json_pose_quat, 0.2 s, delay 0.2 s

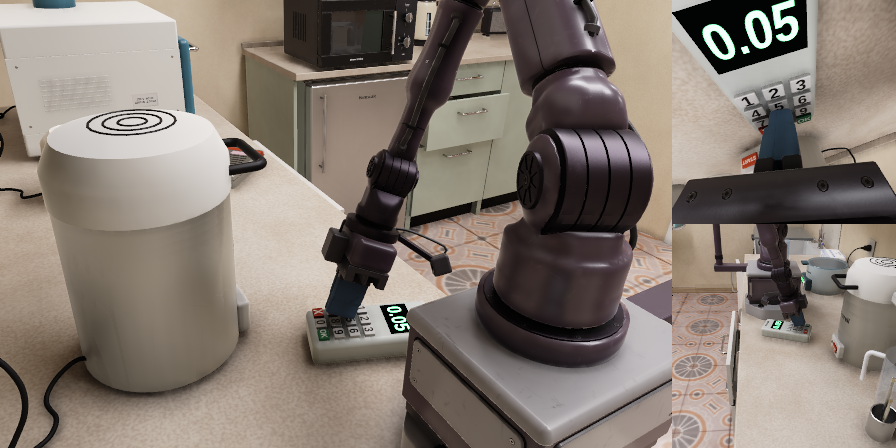R 240 73 61, -4 38 -93, -93 33 17, 0. Camera -254 377 482, 76 -45 -46, -49 -87 3
{"arm": {"position": [0.240, 0.073, 0.061], "rotation": [0.091, -0.555, 0.809, 0.170], "gripper": 0.000}}

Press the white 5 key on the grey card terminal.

{"arm": {"position": [0.233, 0.057, 0.131], "rotation": [0.091, -0.556, 0.809, 0.170], "gripper": 0.036}}
